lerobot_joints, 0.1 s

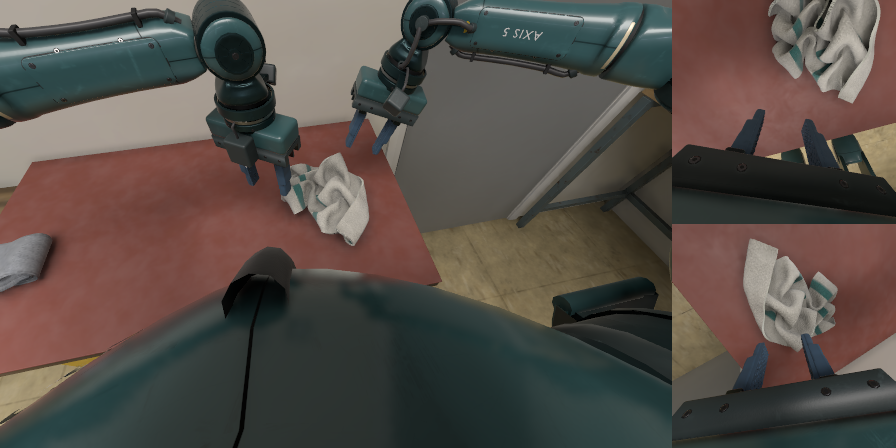R joints 94 47 -95 99 -78 71 -119, 490 -154 340, 6 32 -94, 19 93 33, 45. L joints 94 20 -90 101 92 -92 47, 419 29 349, 2 2 -100, -55 -84 -3, 50. Torso joints 364. Base. Camera 99 -16 674, 55 -12 -83, -21 -98 0
{"right_j1.pos": 94.3, "right_j2.pos": 47.0, "right_j3.pos": -95.1, "right_j4.pos": 98.8, "right_j5.pos": -78.0, "right_j6.pos": 70.9, "right_j7.pos": -118.9, "right_grip.pos": 41, "left_j1.pos": 93.5, "left_j2.pos": 20.5, "left_j3.pos": -89.8, "left_j4.pos": 101.1, "left_j5.pos": 92.4, "left_j6.pos": -91.6, "left_j7.pos": 47.4, "left_grip.pos": 45, "t1.pos": 364.4, "forward.pos": 0.0, "left.pos": 0.0, "turn_left.pos": 0.0}

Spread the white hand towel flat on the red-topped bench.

{"right_j1.pos": 84.6, "right_j2.pos": 48.8, "right_j3.pos": -90.2, "right_j4.pos": 90.7, "right_j5.pos": -71.1, "right_j6.pos": 59.0, "right_j7.pos": -132.8, "right_grip.pos": 41, "left_j1.pos": 92.7, "left_j2.pos": 11.7, "left_j3.pos": -92.3, "left_j4.pos": 98.1, "left_j5.pos": 90.7, "left_j6.pos": -89.3, "left_j7.pos": 49.5, "left_grip.pos": 45, "t1.pos": 363.9, "forward.pos": 0.0, "left.pos": 0.2, "turn_left.pos": 0.0}
